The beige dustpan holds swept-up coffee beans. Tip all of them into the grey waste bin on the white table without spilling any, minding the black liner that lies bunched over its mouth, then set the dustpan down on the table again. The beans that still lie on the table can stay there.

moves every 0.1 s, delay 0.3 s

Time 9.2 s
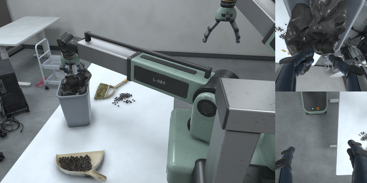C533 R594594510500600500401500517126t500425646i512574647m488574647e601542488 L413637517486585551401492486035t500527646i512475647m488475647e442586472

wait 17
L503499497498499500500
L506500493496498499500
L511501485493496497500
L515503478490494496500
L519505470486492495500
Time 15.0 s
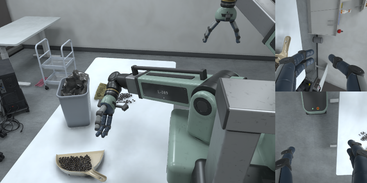C533 R594594510500600500401500517126t500425646i512574647m488574647e601542488 L459647416477537410490407464035t500527646i512475647m488475647e491617454

R501509500e500510500 L500508500e500509500
R501516500e500517500 L500516500e500517500
R501523500e500523500 L500523500e500524500
R501527500e500527500 L501527500e500527500
R501526500e500526500 L501526500e500526500
R501523500e500523500 L501522500e500523500
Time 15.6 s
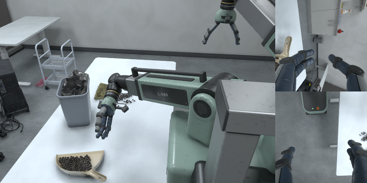C533 R594598510500600500401500517126t500425646i512574647m488574647e601548488 L459651416477538410490407464035t500527646i512475647m488475647e491622454

R501520500e500521500 L501520500e501521500
R501520500e500521500 L501519500e501521500
R501521500e500522500 L501521500e501523500
R500523500e500524500 L501523500e501524500
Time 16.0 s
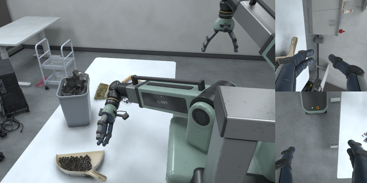C533 R594607510500600500401500517126t500425646i512574647m488574647e601556488 L459660416477537410490407464035t500527646i512475647m488475647e491631454

R500524500e500524500 L501524500e500525500
R501523500e500523500 L501522500e500524500
R501523500e500524500 L500523500e500524500
R501522500e500523500 L500521500e500523500
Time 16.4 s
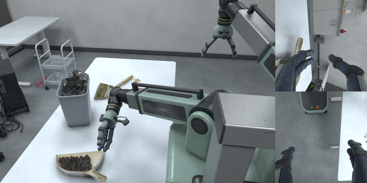C533 R594615510500600500401500517126t500425646i512574647m488574647e601565488 L459668416477538410490407464035t500527646i512475647m488475647e491639454

R501524500e500525500 L500523500e500525500
R501524500e500525500 L501524500e501525500
R501522500e500523500 L501522500e501523500
R501516500e500517500 L501516500e500518500
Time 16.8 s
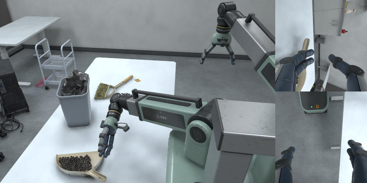C533 R594623510500600500401500517126t500425646i512574647m488574647e601573488 L459677416477538410490407464035t500527646i512475647m488475647e491647454

R501509500
hold
hold
hold
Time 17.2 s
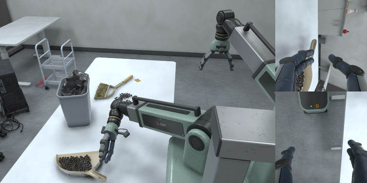C533 R594631510500600500401500517126t500425646i512574647m488574647e601580488 L459684416477538410490407464035t500527646i512475647m488475647e491654454

hold
hold
L500503498
L499507495500500501500
L497515490
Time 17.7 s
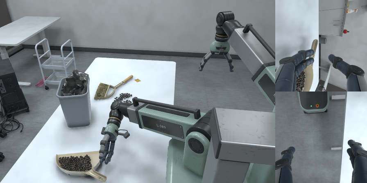C533 R594631510500600500401500517126t500425646i512574647m488574647e601580488 L459684416477538410490407464035t500527646i512475647m488475647e491654454

L496520486
L495523483500501500500
L495521481
L496516481
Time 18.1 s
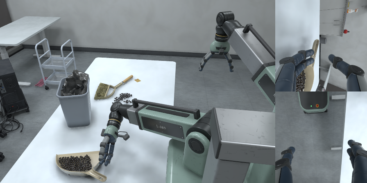C533 R594631510500600500401500517126t500425646i512574647m488574647e601580488 L458688414477537410491407464035t500527646i512475647m488475647e490658452

L496511482
L497506487
L498503491
hold
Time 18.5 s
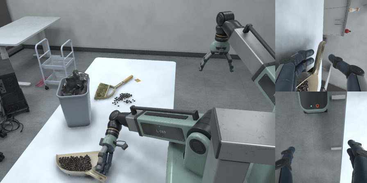C533 R594631510500600500401500517126t500425646i512574647m488574647e601580488 L456695407476537410491407464035t500527646i512475647m488475647e489663447

L500500498
hold
hold
hold
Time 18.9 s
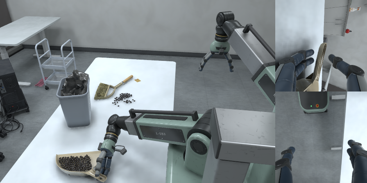C533 R594631510500600500401500517126t500425646i512574647m488574647e601580488 L456696404476537410491407464035t500527646i512475647m488475647e489664445

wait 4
Lt500494500i500505500m500505500
L500498500
Lt500494500i500505500m500505500
Lt500494500i500505500m500505500
Lt500494500i500505500m500505500
L501499500t500494500i500505500m500505500
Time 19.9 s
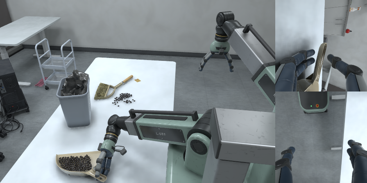C533 R594631510500600500401500517126t500425646i512574647m488574647e601580488 L455696404476537410491407464026t500522646i512478647m488479647e488664445

Lt500494500i500506500m500501500
Lt500494500i500506500
Lt500494500i500506500
Lt500494497i500505498m500507498
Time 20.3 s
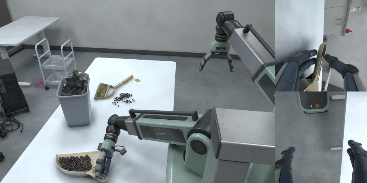C533 R594631510500600500401500517126t500425646i512574647m488574647e601580488 L455696404476537410491407464014t500515646i512484647m488483647e489664445

Lt500482490i500515493m500517494
Lt500471481i500524487m500526488
Lt500469479i500526486m500527487
L501498500i500526486m500527487
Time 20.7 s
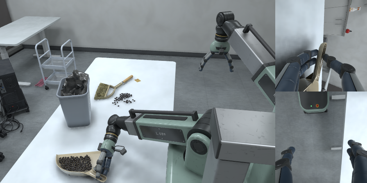C533 R594631510500600500401500517126t500425646i512574647m488574647e601580488 L455696404476537410491407464008t500511645i512487647m488484647e489664445

L501496500500500501500
L501494500500500502500t500470481
L501489500500500503500
L501485500501500504500
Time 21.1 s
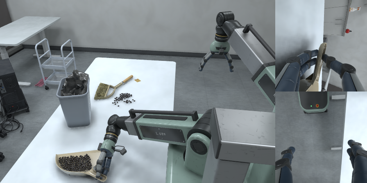C533 R594631510500600500401500517126t500425646i512574647m488574647e601580488 L455696404476537410491407464006t500509644i512488646m488485646e489664445

L501482500501500504500
L501482500500500504500
L500485501500500504500
L500489500
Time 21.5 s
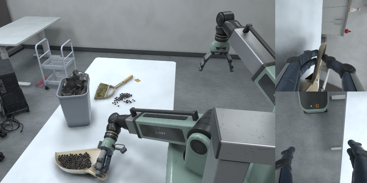C533 R594631510500600500401500517126t500425646i512574647m488574647e601580488 L456692404475537411494407463006t500509644i512488646m488485646e490660444

L501493500500500502500
hold
hold
hold
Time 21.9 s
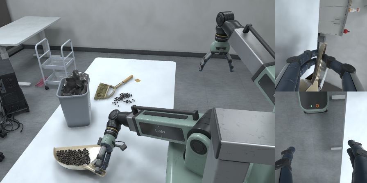C533 R594631510500600500401500517126t500425646i512574647m488574647e601580488 L455688404473536411497407463006t500509644i512488646m488485646e490658444

L500495501501500500500
L500490502
L500480503502500499500
L499470505503501497500
L498458507504501496500
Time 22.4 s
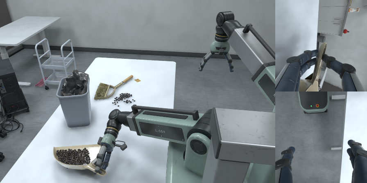C533 R594631510500600500401500517126t500425646i512574647m488574647e601580488 L455687404473536411497407463006t500509644i512488646m488485646e490656444

L497449507504501496500
L495443507503502497500
L493439507502503497500
L491438507501505498500
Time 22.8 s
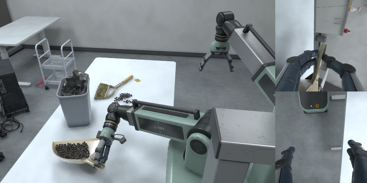C533 R594631510500600500401500517126t500425646i512574647m488574647e601580488 L455676406474541412493409460006t500509644i512488646m488485646e490644445

L489438507501506499500
L486442508500508500500
L482447509499510501500
L477456512499513501500
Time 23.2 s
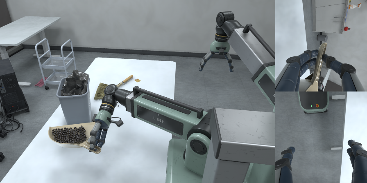C533 R594631510500600500401500517126t500425646i512574647m488574647e601580488 L452655409472544415488410457006t500509644i512488646m488485646e489626445

L473465514499515501500
L469476518500518501500
L467484522500520501500
L465492526500521501500
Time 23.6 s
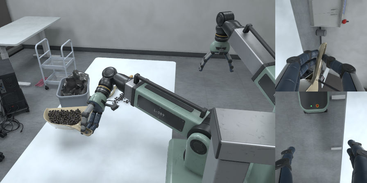C533 R594631510500600500401500517126t500425646i512574647m488574647e601580488 L445638412462545419482411459006t500509644i512488646m488485646e487614447

L465496529500522501500
L466499532500523501500
L468499534500524501500
L471499535500523501500t500471482i500527486m500527486
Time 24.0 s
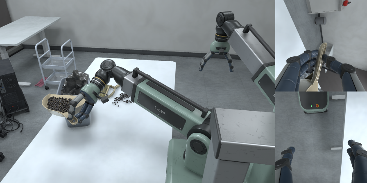C533 R594631510500600500401500517126t500425646i512574647m488574647e601580488 L432633421444544430473410465006t500509644i512488646m488485646e486611448

L474499535501522500500
L478499531501519500500
L483499526501516500500
L489499518501512501500
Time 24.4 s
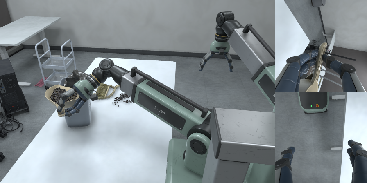C533 R594631510500600500401500517126t500425646i512574647m488574647e601580488 L420632433427544448465410474006t500509644i512488646m488485646e484611450

L494499512500508501500
L497499506
L499499503500502500500
hold
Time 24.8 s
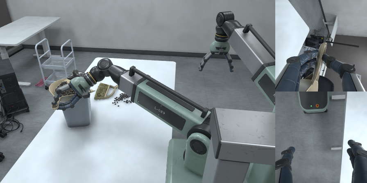C533 R594631510500600500401500517126t500425646i512574647m488574647e601580488 L414633442418544462461410480006t500509645i512488646m488485646e483611450

hold
L501499500501500500500
hold
L501498500
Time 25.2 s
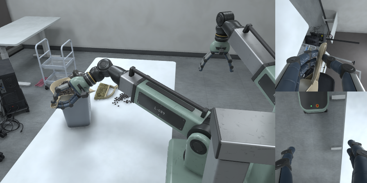C533 R594631510500600500401500517126t500425646i512574647m488574647e601580488 L413633443417544464460410482006t500509645i512488646m488485646e483611450

L501497501500500499500
L500497501498500498500
L498496502496501497500
L497495503495501496500
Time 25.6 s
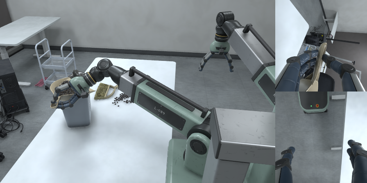C533 R594631510500600500401500517126t500425646i512574647m488574647e601580488 L413633443418544464460410481006t500509645i512488646m488485646e483611450

L497494504494501496500
L497494504494501496500
L497494504494501496500
L496493504494500496500
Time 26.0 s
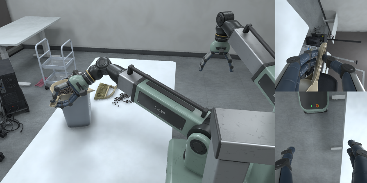C533 R594631510500600500401500517126t500425646i512574647m488574647e601580488 L412631444419545463456411487006t500509645i512488646m488485646e481609452

L496492505494500496500
L497491505494500497500
L498490505494501497500
L498489505495501498500
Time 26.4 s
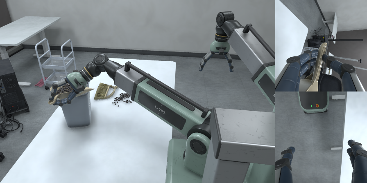C533 R594631510500600500401500517126t500425646i512574647m488574647e601580488 L411630446421546459452413494006t500509645i512488646m488485646e478607455

L498489505495501498500
L498489505495500498500
L498489505495500498500
L498489505495500498500
